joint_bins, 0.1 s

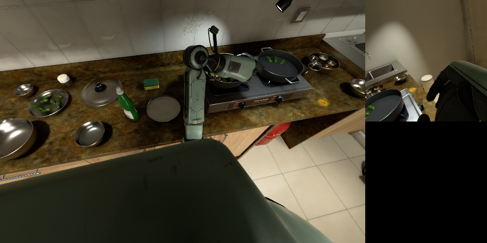R joints -77 37 112 -71 -105 91, 429 496 1141, 66 47 -59, 66 -74 15, 16, tips 22 32 129, 23 81 130, 8 53 89, -14 48 80. Torso joints 560. Base. Head 76 58. Camera 46 67 1526, 13 51 -85, 97 -24 0

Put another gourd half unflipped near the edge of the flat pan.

128 128 128 127 128 128 35 128 128 128 128 128 128 128 128 128 128 128 128 128 105 128 128 128 128
